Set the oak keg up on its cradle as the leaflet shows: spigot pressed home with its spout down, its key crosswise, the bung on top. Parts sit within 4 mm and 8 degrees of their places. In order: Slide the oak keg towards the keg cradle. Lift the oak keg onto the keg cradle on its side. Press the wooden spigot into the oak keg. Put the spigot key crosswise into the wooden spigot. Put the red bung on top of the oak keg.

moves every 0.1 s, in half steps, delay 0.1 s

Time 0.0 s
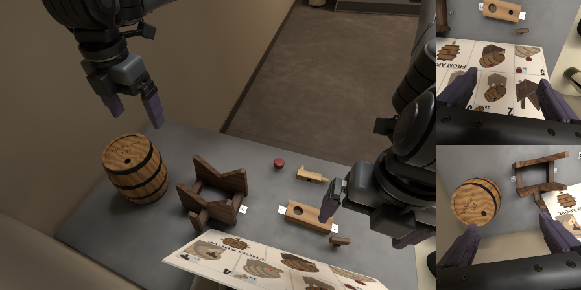C550 R451580335500600500592500460094e487538417 L546598282500600500591500459094e589534361

hold
B501495495
B504482481
B507467465
B509458455
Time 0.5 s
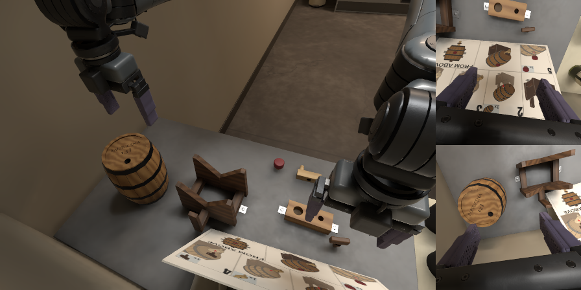C550 R443580340500600500590500456094e483538419 L536598284500600500590500456094e585534361

B509457454
B508465462
B504479477
hold
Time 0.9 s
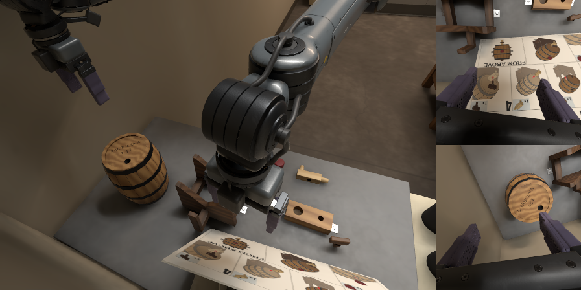C550 R414579360500600500584500445094e465538433 L499598292500600500583500445094e557534362

hold
hold
hold
hold
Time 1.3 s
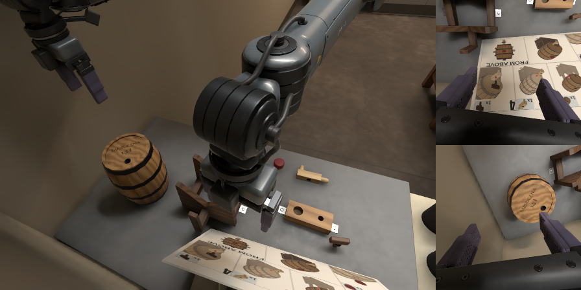C550 R414580360500600500583500445094e463538435 L499598292500600500583500445094e555534363

hold
R506514490500508500478
R515532479500518500500
R526554466500532500500
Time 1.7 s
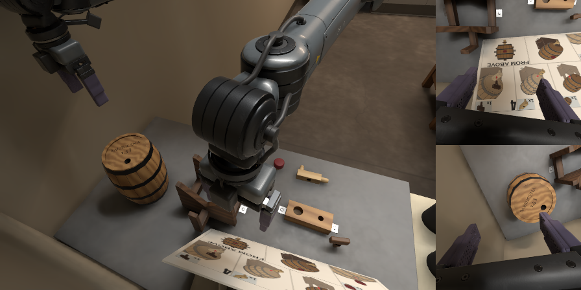C550 R415582359500600500581500441094e463538435 L499598292500600500583500445094e555534363

R534572456500542500500
R537582453498542501500
R535582455498540501500
R528564467498532501500
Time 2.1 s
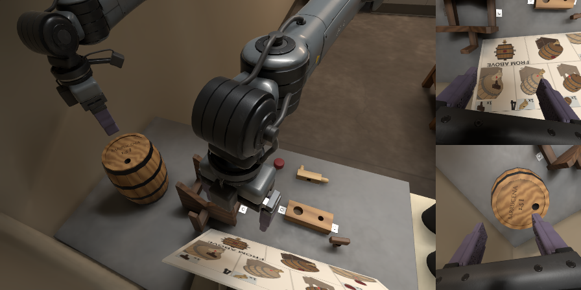C550 R423601349500600501557500418072e462536430 L499598292500600500583500445094e555534363

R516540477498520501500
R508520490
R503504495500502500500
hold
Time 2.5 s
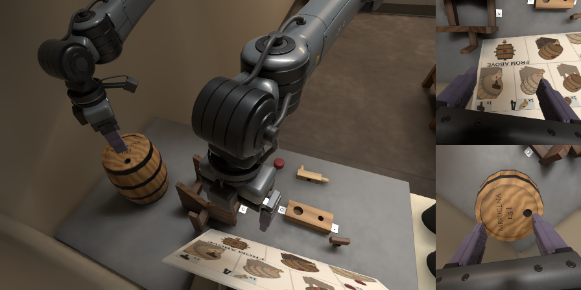C550 R426606346500600500549500413072e462535427 L499598292500600500583500445094e555534363

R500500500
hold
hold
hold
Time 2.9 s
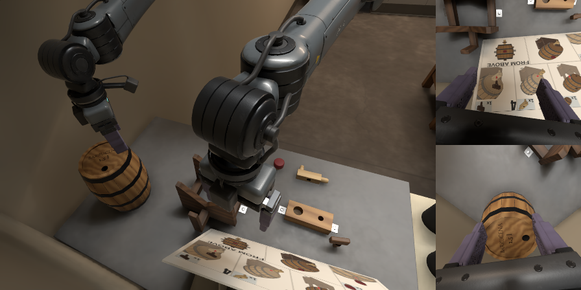C550 R426606346500600500549500413072e462535427 L499598292500600500583500445094e555534363

R479504491
R456508483498498501500
R439518475
R438530478500498500500
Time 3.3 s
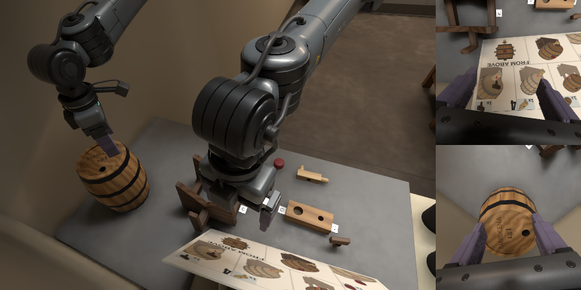C550 R419608343500600500550500413072e459533423 L499598292500600500583500445094e555534363

R460538484
R484542494500498500522
R500532500
R500514500
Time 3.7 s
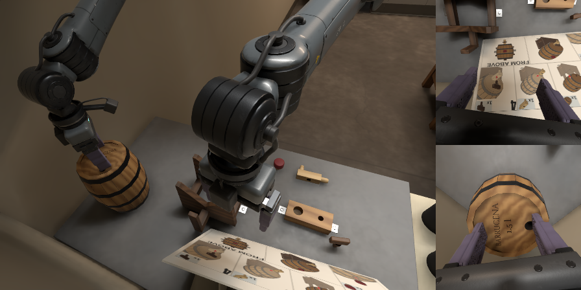C550 R412617340500600500551500414072e451522412 L499598292500600500583500445094e555534363

R500506500
hold
hold
hold
hold
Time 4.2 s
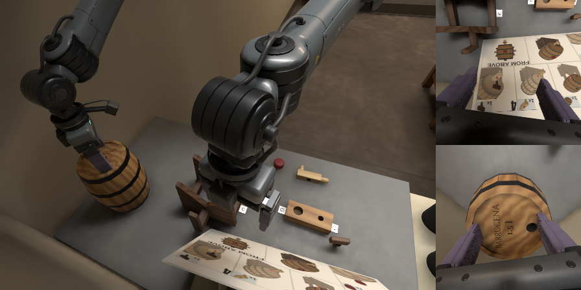C550 R412617341501600500551500414086e450522412 L499598292500600500583500445094e555534363

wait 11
R502494499 L501502502500502500500
R504486501 L502506506501504502500
R516476512500490500500 L503512512501508502500
R525468524500478500500 L504518515499510502500
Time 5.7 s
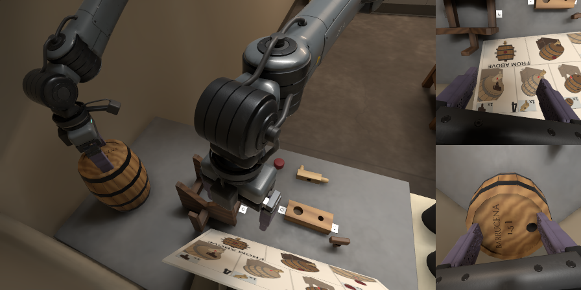C550 R414616342501600500553500416086e453526416 L499599294499600500581501442094e556535364

R538470541499466502500 L505522519499514504500
R552480554498458501500 L504524522501516504500
R560488562500454500500 L504526524501516504500
R558486561500452500500 L506524521499516504500
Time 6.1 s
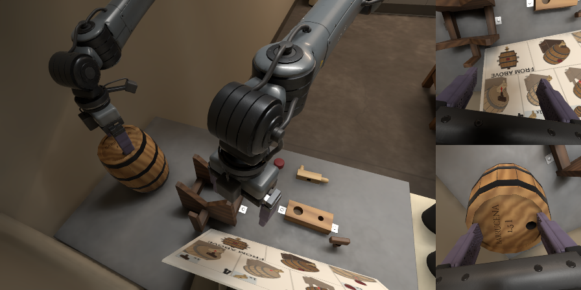C550 R424614353500600500574500432086e460536430 L501604298497600501575503434094e557537368

R559486557500452500500 L506524521499516504500
R564486553500452500500 L504526524500516506500
R572486543500452500500 L504524522500516506500
R576488535500450500500 L504524524501516504500
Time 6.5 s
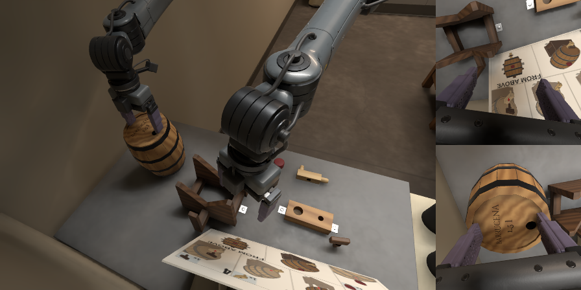C550 R439614366500600500594500465086e468542448 L502610303493600501566505425094e560539373

R579488530500450500500 L504524522499516504500
R581486530500450500500 L504526524499516504500
R584488527502448499500 L504526524499516504500
R584488521502450499500 L506526523501514504500
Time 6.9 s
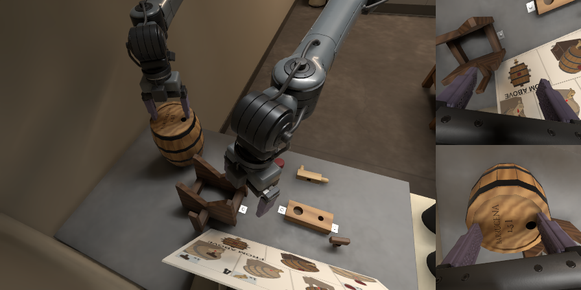C550 R457614374500600499600500504086e473544460 L504615309490599502556507417094e563541377

R588488509500452500500 L506524521502516506500
R589488499500452500500 L504524522500516506500
R590488494500452500500 L506524523499516504500
R589488492500454500500 L506524523501516504500
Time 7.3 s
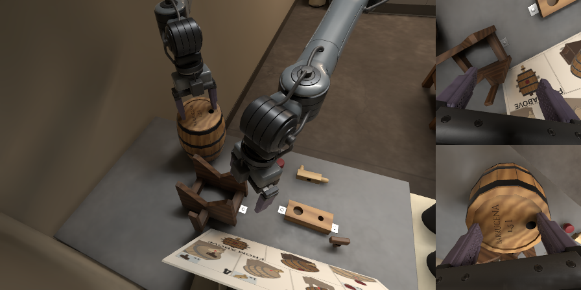C550 R480614377500600499589500546086e473544464 L505621315487599504543509410094e566542381

R587490491502456499500 L506526523501516504500
R579494493502460499500 L504524522499516504500
R557502497500470500500 L505520519499514504500
R535514501502484499490 L507518519501512504500
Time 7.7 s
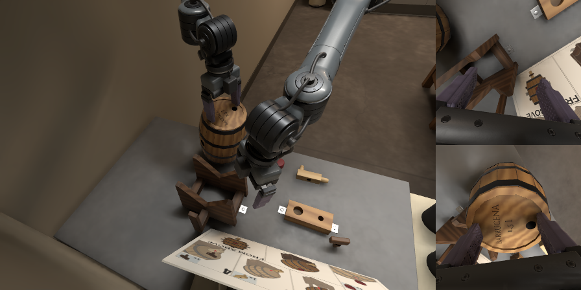C550 R495614375500600499572501569086e473544460 L506626319484599505533510406094e567542383

R517520502504494499500 L504514514501508502500
R514524505 L504508507501504502500
R510522506501500496500
hold
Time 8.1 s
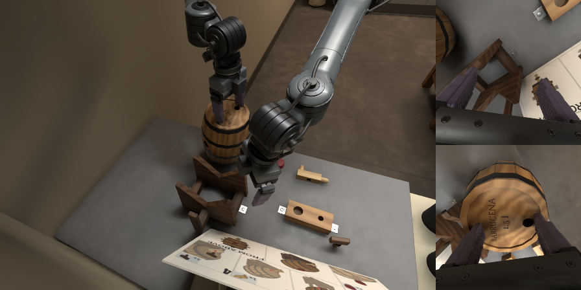C550 R498615375500600500568500573077e472544457 L507629322483598507528512405094e568543384

hold
L501498498
hold
hold
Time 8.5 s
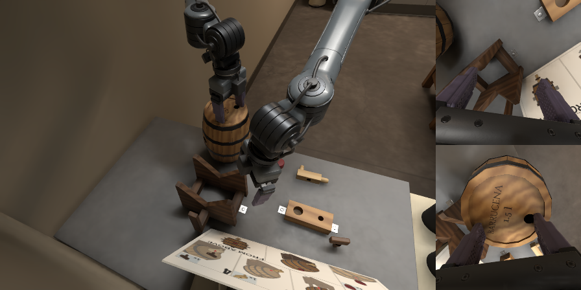C550 R498616375501600501568499573077e474544458 L507629322482598507528512405094e568543384

hold
hold
hold
L503498497
L505498496
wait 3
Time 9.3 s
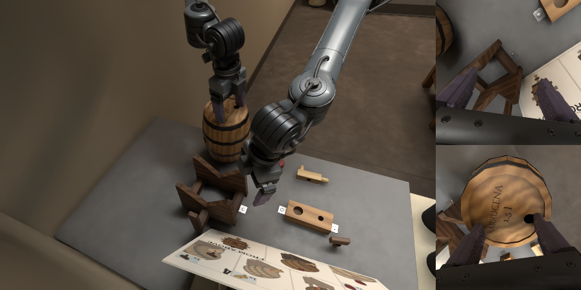C550 R498616375501600501568499573077e474544458 L507629322482598507528512405094e568543384

R500488500
R500470500498502501517 L502500499498502501500
R491478505496500499500 L500500506499512502500
R481498513494496493500 L499500513500524506500
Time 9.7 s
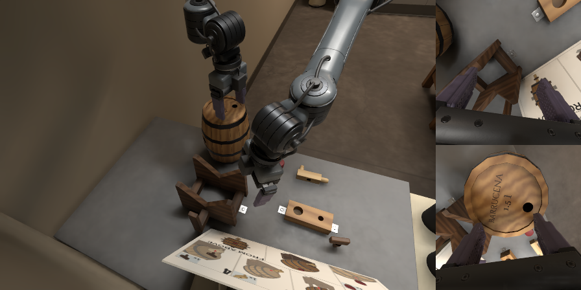C550 R498612375501600499568499573076e475544459 L508629322482598507526511404094e569543384

R466510522491492488500 L499500521501542512500
R460514528485490483500e489498553 L500500531500560516500
R453516532482488480500e490496555 L500500537501568518500
R449514535484488479500e494494547 L500498539501572518500
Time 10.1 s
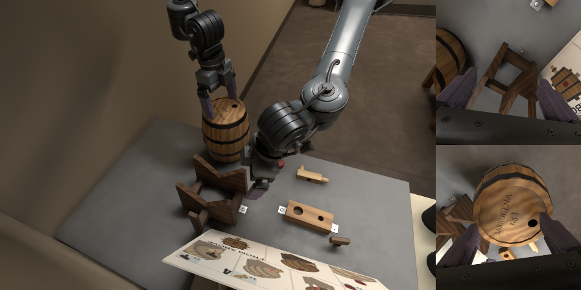C550 R491614380512599491563499577094e474544467 L508629328476596514488512401094e569543384

R451512534485488481500e492494538 L502498537501574520500
R449512533485490483500 L503498534501572520500
R449512533487492483500 L504498536501572520500
R449512535489492484500 L502498539501572520500
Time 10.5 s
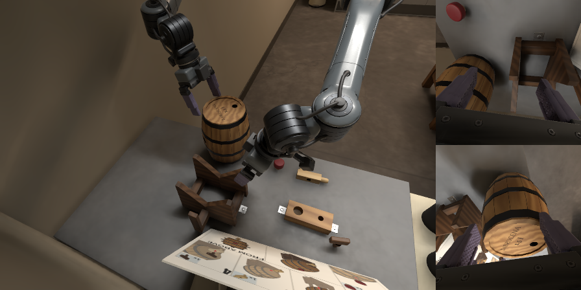C550 R478617389529594480556500583094e470542478 L508628337475592531431505428094e569542377

R449512533490490486500 L504500536501570518500
R454510529490492486500 L505500532500564516500
R465506522491494490500 L504500524501548512500
R479504514494496493500 L504500515502532508500
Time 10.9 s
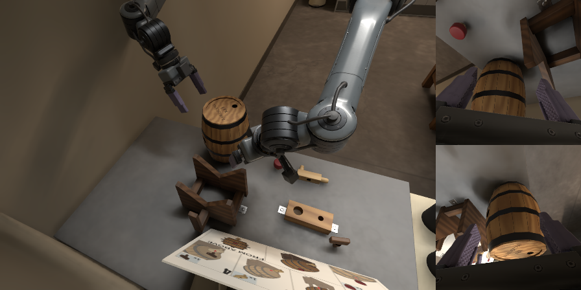C550 R469619394538589476551501586094e465541481 L509628344480589541407495465094e569540371

R489504507 L502500508501516504500
L501500502501504502500
hold
hold
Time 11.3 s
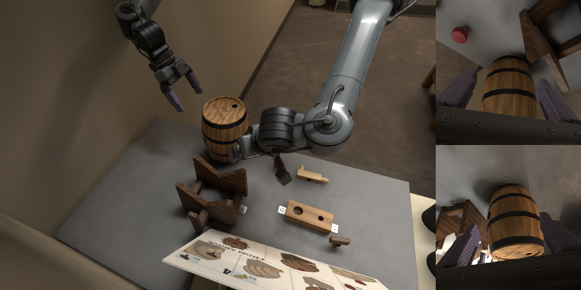C550 R467619396541588475550502586094e462540482 L509628345482588544404492475094e568539368

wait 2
R502500499
L498500501
hold
R500502500
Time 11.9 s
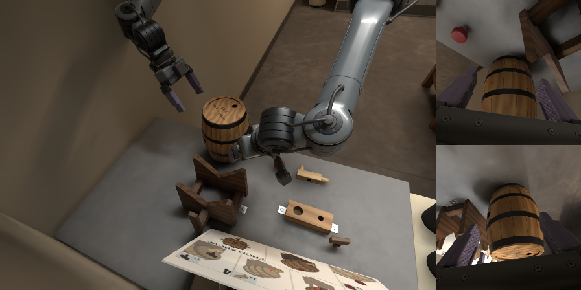C550 R467619396540588475550502586094e462541482 L509628345482588544404493475094e568539368

hold
hold
R505516509503508497500 L487500506499508504500e489500505
R510534522506520492500 L470500512496518509500
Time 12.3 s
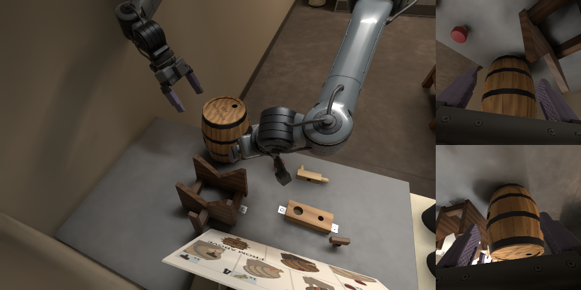C550 R467620396540588474551501586094e462541482 L509628345482588544403492475094e568539368

R517552531509528489500e535502515 L454502521495528512500
R522564529511532489500e539502508 L449506526494532514500
R527566509508524492500e529504492 L458524530494522510500
R531562492503510497500e518508476 L471542539497510505500
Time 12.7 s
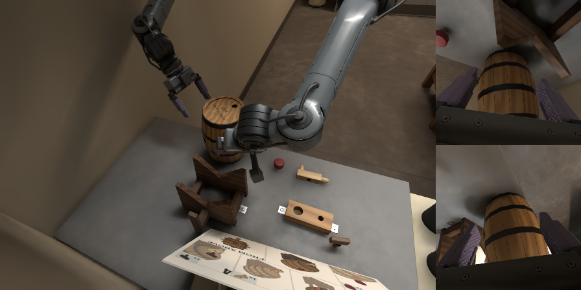C550 R471632402542586472567490573094e469541484 L499629350482588544402482496094e563538368

R529556476500504500500 L479550539
R529550476 L484550533
R522538482 L490540525500500500500
R515526486 L493528519
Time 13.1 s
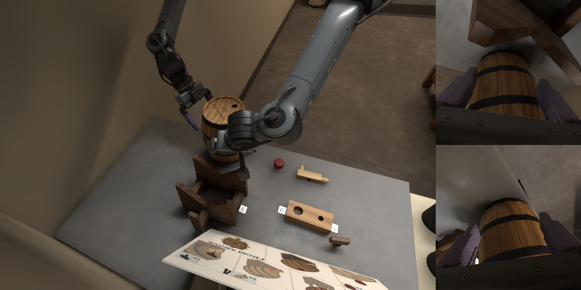C550 R478644397542586472569489571094e472543477 L495640358483588544402481499094e559538368

R510514485 L490514517
R511502480 L489504520501500502500
R508496477498502499500 L492502523503498503500
R509494473493504496500 L491504529507498502500
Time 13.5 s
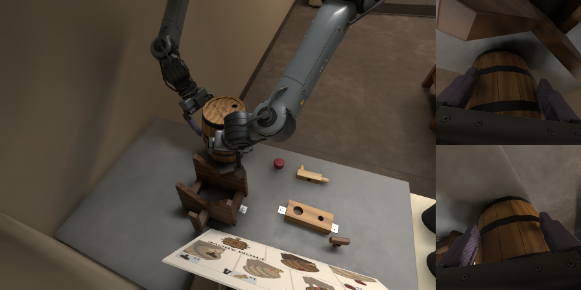C550 R480647394542586472569489571094e472543473 L493643361482588544402481499094e557537369

R513490463490506494500 L487504537509498502500
R515486455491508496500 L485502543509496504500
R514480453491508496500 L483496544
R514472453 L482490542510496506500
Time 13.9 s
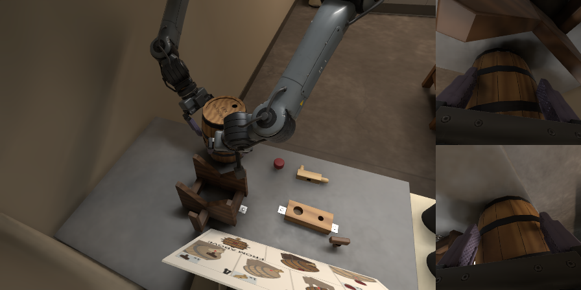C550 R480647394543586472569489571094e472543473 L493643362483588545402481499094e556537368

R514464451488510493500 L480480541
R514460451 L479476539
L480484541
R514478453
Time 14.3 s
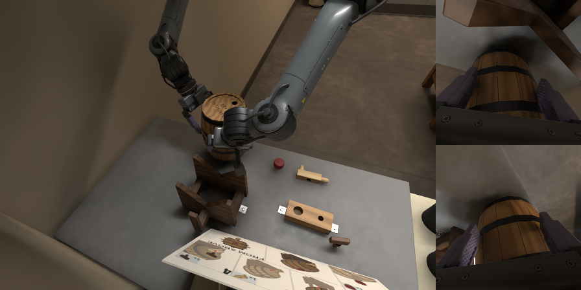C550 R480643394542586471569489571094e472543475 L493639362483588544402481499094e558538370

hold
hold
R514468453486508495500 L482484540510494508500
R514454451484506496500 L484470540507494511500
R514440451479504499500 L484452540502492514500
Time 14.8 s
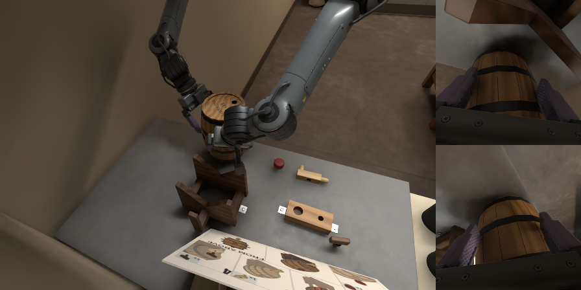C550 R480642394542586471569491572094e473543476 L493638362482588544402480499094e560539371

R511428447475502507500 L483436536499490519500e548524576
R509420444470500510500 L484428531495488526500e554520585
R509418435466498511500 L484426523491486529500
R507418428466496513500e522494519 L483426515489486530500
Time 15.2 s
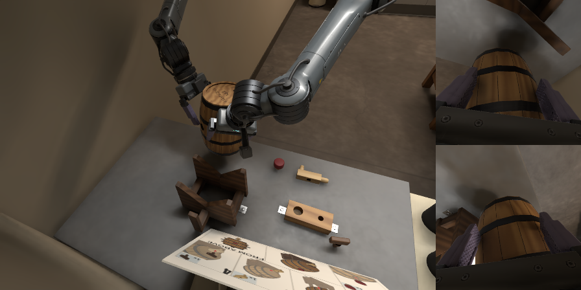C550 R478630392533587463565507576094e475540487 L494624361469590531405468496094e576544387

R505418420466494513500e519496509 L479428508490486532500
R507422417464494512500 L478434502488486532500
R508426417466494511500 L477438500488488532500
R511430418466494511500 L477446500488488532500e535496551
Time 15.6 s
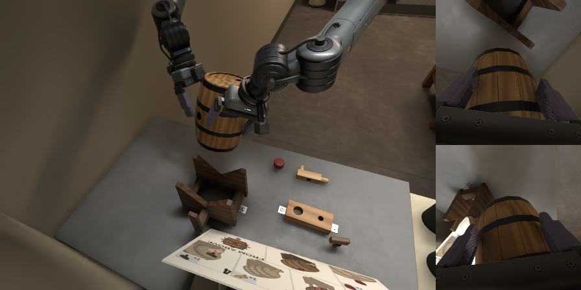C550 R475618384524584452556529578094e475539490 L494610355453587515412454494094e586544395

R510434416466494511500 L477450498489490534500e530494550
R513440420466492511500 L475456499489490534500e527490546
R515444419466492511500 L474460497487490535500e523490546
R518450422465490509500 L475468499487490535500
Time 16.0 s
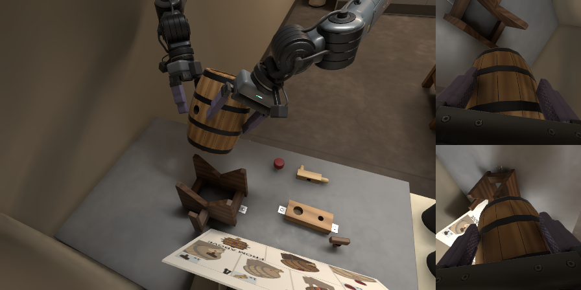C550 R472608372513577438540553575094e473539490 L495599347437577494423436497094e597542405

R521456424467490509500 L473474499487492535500
R521460426467490509500 L470480498487492535500
R523464425467488509500 L470482498487494535500
R526466429467486509500 L471486500487494537500
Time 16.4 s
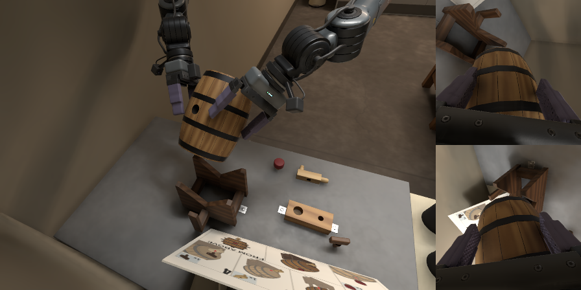C550 R469604363507569428525569568094e471540488 L496596341427564478434425502094e601540410

R529468430467486509500 L468488498485494537500
R531472431467486509500 L466492497485494535500
R533476431469486508500 L466494497485494535500e472504510
R535478432469484508500 L465496495485494537500e465506501
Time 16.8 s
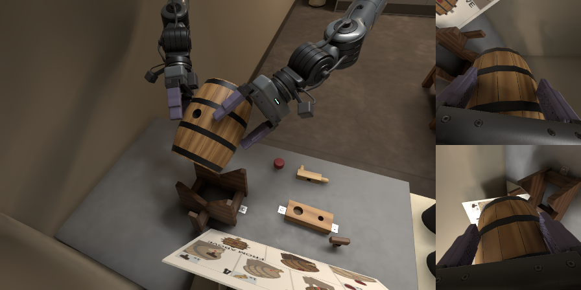C550 R467603352504556417506583556094e469541483 L497596335420545461447416510094e601539415

R537478436469484508500 L464496495485496537500e464510489
R538480436469484508500 L461496492485496537500
R541484437471482508500 L461498492485498535500
R542484441472482505500 L459496493485498535500
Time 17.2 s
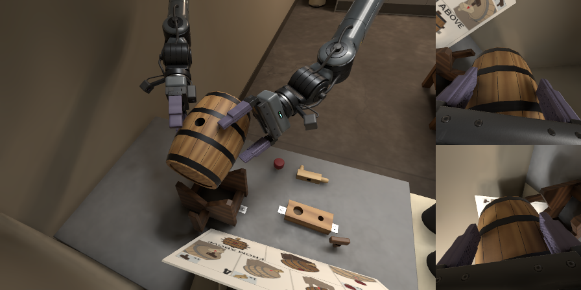C550 R466603341502540408484591539094e466543472 L498599328418520446463410523094e594541413

R542486449476484502500 L459494495486500533500
R545486459481486499500 L458492499491502529500
R545486467486486495500 L457486503496506524500
R545484473489488491500 L457482510
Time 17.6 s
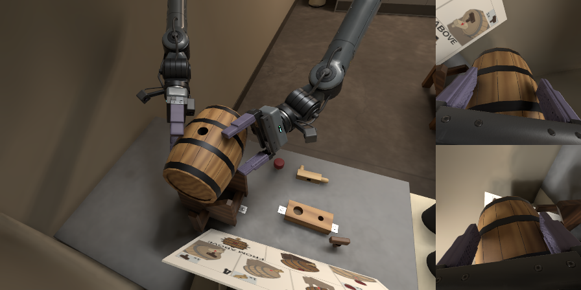C550 R465603335504529404471592527094e465543467 L498602324420504440472409531094e590542408

L456478512502510516500
L458478513
R547484483
hold
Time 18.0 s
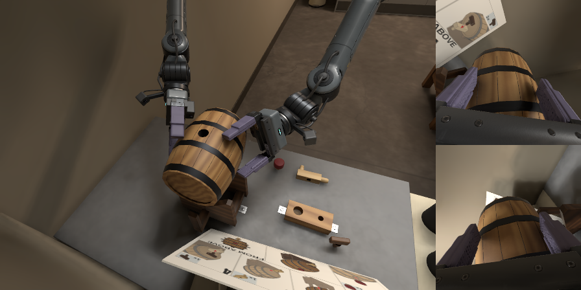C550 R465603334504528404469592525094e464543465 L498602324421503439472409532094e589543407

R547488481 L456482512
R546498479 L453492511502512516500
R546510477494492485500 L452504507502514516500
R545520475494494485500 L452514507
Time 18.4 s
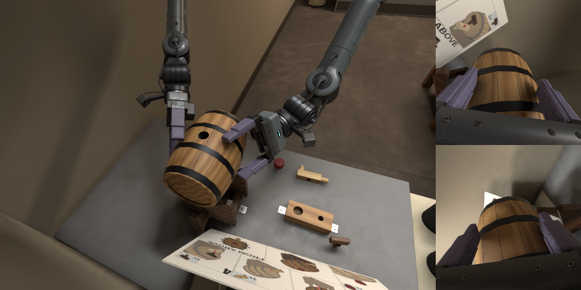C550 R465606334504528404470592525094e464543464 L498605324421502439473409532094e588543406

R545524475 L452518507502514516500
R546522477 L453518511
R546514479 L454510513
R548504479 L456500514
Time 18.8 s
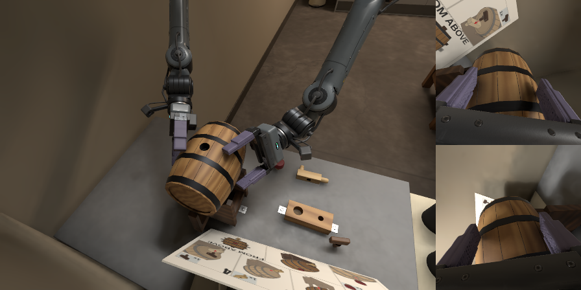C550 R464614333503528404470592526094e466543458 L497613322420502440473409533094e584544397

R546498479494492487500 L458494513504510514500
R543498482495492489500 L462492514505510511500
R539498485497492488500 L462492514
L464490514503510512500
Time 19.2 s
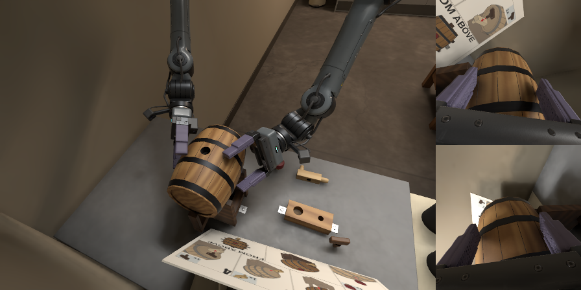C550 R464617334502528404470592526094e467543455 L497616323420503440473409532094e582544394

hold
hold
R528496490498494492500 L477492508502506508500
R513498494499498496500 L488494503500504506500
R498498501499498498500 L501496498499502504500
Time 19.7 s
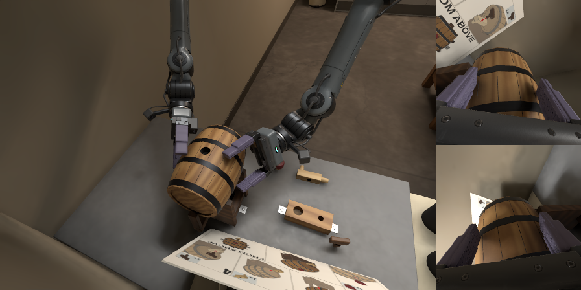C550 R464617334502528404470592526094e467543455 L497616323420503440473409532094e582544394

R485500506500498500500 L514496492499502502500
R483500507500500500500 L516498491
L507498496
R498498501
